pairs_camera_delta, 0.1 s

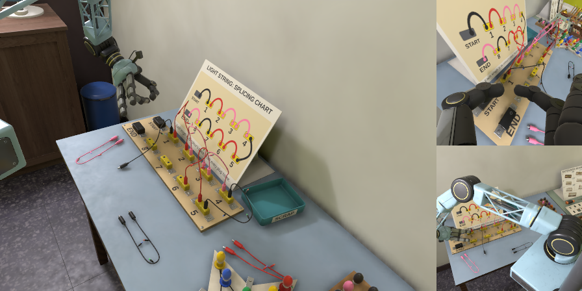R -245 -165 1166, 66 75 5, -37 39 -85, 17, tips 0 -22 158, 30 125 157, 0 19 160, -30 125 157. Base. Camera 751, 9 -79 -61

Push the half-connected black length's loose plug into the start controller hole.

position x=+0 y=-13 z=-32 rotation rx=+1.0 ry=-8.9 rz=+2.6 grip=+1 thumb thumb_x=+0 thumb_y=-1 thumb_z=+1 index index_x=+0 index_y=-1 index_z=+0 middle middle_x=+0 middle_y=+0 middle_z=+0 ring ring_x=+0 ring_y=+0 ring_z=+0 | base forward=+0 left=+0 turn_left=+0.0
